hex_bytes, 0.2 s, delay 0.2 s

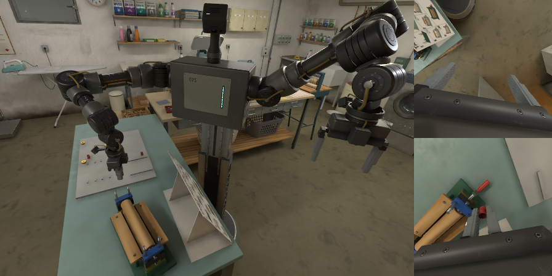R -365 641 696, 0 100 1, -15 -1 99, 16. L 362 310 419, 0 100 0, 94 0 -35, 110. Base. Camera 1668, 2 52 85, 100 -5 0

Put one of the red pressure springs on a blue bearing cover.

70F5597D48117F170CF03800800800800800800000800800800
